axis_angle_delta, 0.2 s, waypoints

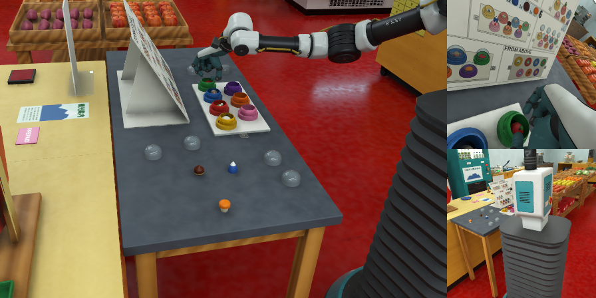R 440 -719 866, 1 0 -100, 50 -87 1, 19, tips 17 23 107, 17 70 108, 7 43 74, -10 40 66, -21 39 59. Base. Camera 1009 501 1463, -39 -74 -55, -90 44 5

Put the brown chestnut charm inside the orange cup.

position: 3.7 7.4 1.0; rotation: 0.17 0.81 -0.56 0.4; gripper: 1.9; thumb: 0.0 -0.1 0.0; index: 0.0 0.1 0.0; middle: 0.0 0.0 0.0; ring: 0.0 0.0 0.0; little: 0.0 0.0 0.0
base: 0.0 0.0 -0.1
